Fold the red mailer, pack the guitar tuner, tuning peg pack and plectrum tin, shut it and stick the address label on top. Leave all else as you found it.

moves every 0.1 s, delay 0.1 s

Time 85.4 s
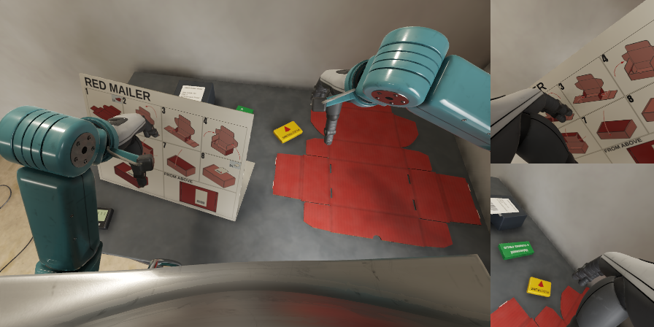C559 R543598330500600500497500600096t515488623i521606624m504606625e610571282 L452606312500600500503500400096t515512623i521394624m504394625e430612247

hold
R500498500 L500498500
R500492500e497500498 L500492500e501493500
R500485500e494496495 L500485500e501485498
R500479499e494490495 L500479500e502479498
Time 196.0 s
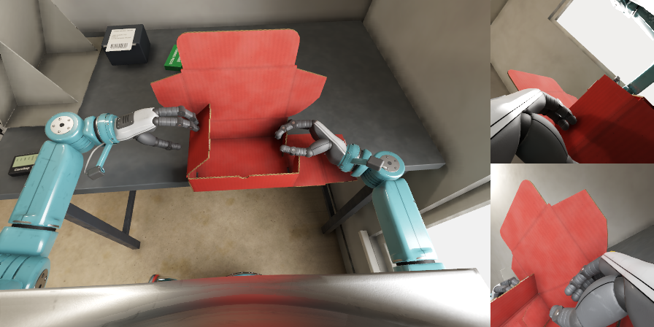C559 R524614325402512484482482597024t525532623i521571625m506572625e579613239 L470612329573568511433574490062t515491625i521415626m504413625e411603257

L514515504505504516500t500503500i500499500m500501500
L507513503509500516500t500503500i500499500m500502500
L504512501510498516500t500503500i501500500m500502500e490498496
L503509499511497515500t500499500i501500500
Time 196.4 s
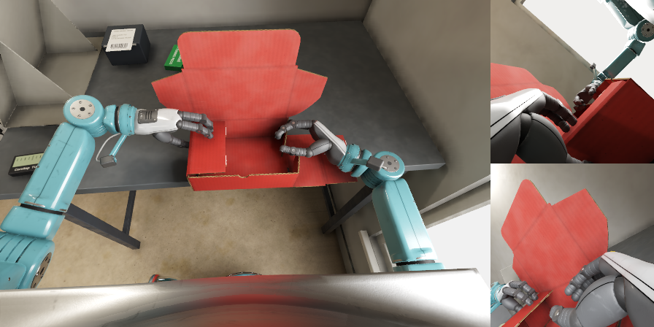C559 R524615325402512484482482597024t525532623i521571625m506572625e579613239 L474618331556581515418557499057t515488625i521416625m504416625e409601259

L501508499511497515500i500501500m500501500
L501507498511496515500t500494500i500504500m500501500
L500506498511496515500
L500506498511496515500t500494499i500506500m500502500
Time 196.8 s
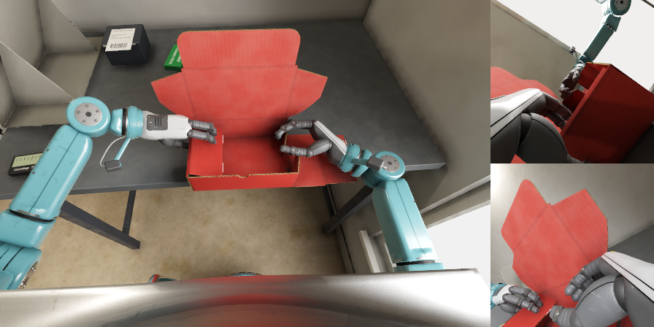C559 R524614325402512484482481597024t525532623i521571625m506572625e579613239 L474620330537588531407538502053t515486625i521417625m504418625e406600256

L499507498511495515500t500495499i500506500m500504500
L499507497511494514500t500496499m500504499
L499506497511493514500t500496500i500505500m500504500
L500507497511493514500t500496500i500505500m500504500
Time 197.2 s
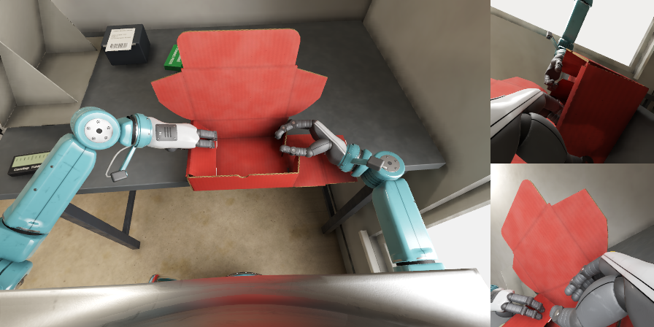C559 R524614325402512484482481597024t525532623i521571625m506572625e579613239 L473623330515587547402518500043t515480624i521421625m504422625e404601252

L501510496512493513500t500496500i500505500
L502512494512494511500t500495499i500507499m500504499
L501507496510496507500t500493499i500507499m500504499
L498501500507498504500t500493499i500507499m500505499
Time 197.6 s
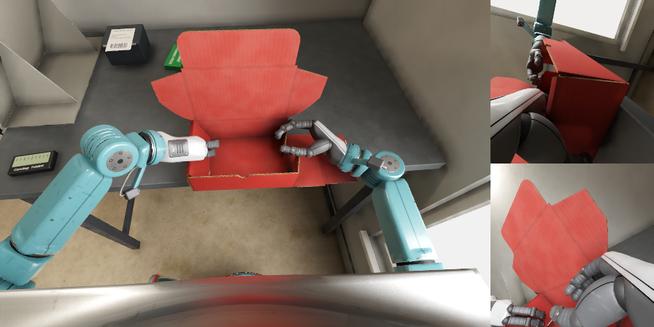C559 R524614325402512484482481597024t525532623i521571625m506572625e579613239 L473626328496579562400502492033t516475624i521426625m504426625e406604245

L496499501505499501500t500493499i500507499m500504500
L496498502505500501500t500493499i500508499m500504500
L496497502505500501500t500493499i500509499m500504500
L496496502505500500500t501493498i500509498m500505499
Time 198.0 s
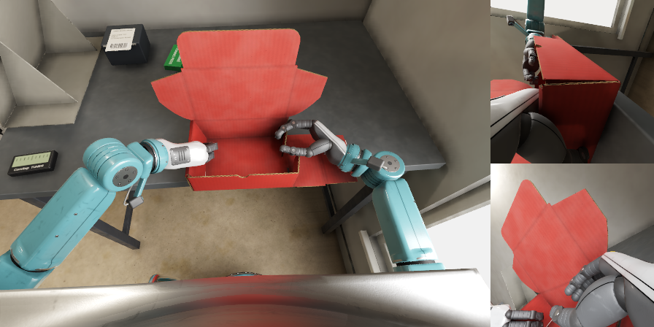C559 R524614325402512484482481597024t525532623i521571625m506572625e579613239 L471625328494573568400500491020t516467622i521431625m504431624e405604243

L497496501504500500500t501492498i499509498m500505499
L499496501t500492498i499509498m500505499
L500496501501500500500t500493498i499508498
L500496501t500492497i500509498m500505499
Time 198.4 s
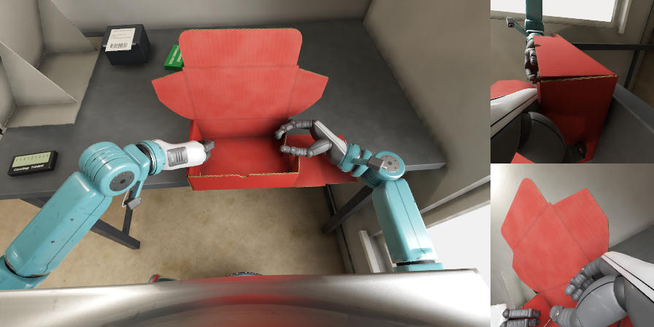C559 R524614325402512484482481597024t525532623i521571625m506572625e579613239 L470623328494570571400500491010t516461622i521437624m504436624e405604242

L500497501t500491497i500509498m500505499
hold
Lm500504499
Lt500492497
